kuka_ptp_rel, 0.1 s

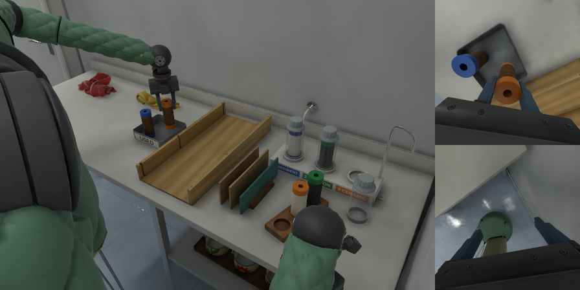R joints -10 28 -8 133 28 -115 26, 456 -292 132, 0 0 -100, 0 -100 0, 110. L joints 45 78 -70 101 -104 67 91, 622 613 135, 0 0 -100, 92 -38 0, 44. Torso joints 943. Base. Camera 113 -533 804, 44 69 -58, 82 -57 -6

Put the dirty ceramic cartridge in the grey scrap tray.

L: PTP_REL {A1 -0.57, A2 -0.43, A3 -0.20, A4 -0.63, A5 -0.36, A6 -0.75, A7 -0.08}
L: GRIP(33.6)
